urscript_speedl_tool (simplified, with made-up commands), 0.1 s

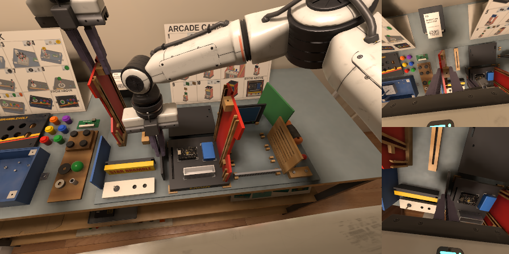R -94 473 251, 2 99 -14, 99 0 16, 5. L -245 284 402, 0 100 0, 99 0 10, 23. Base. Head -8 54. Camera 546, 0 81 59, 100 0 0

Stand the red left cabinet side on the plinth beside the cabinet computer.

right: speedl(in_tool([0.084, 0.068, -0.157, -0.02, 0.01, -0.41]), a=5)
right: rq_move(255)
left: speedl(in_tool([0.000, 0.000, 0.000, 0.00, 0.00, 0.00]), a=5)
left: rq_move(255)
set_base([0.000, 0.000, 0.00])
set_head([0.00, 0.00])
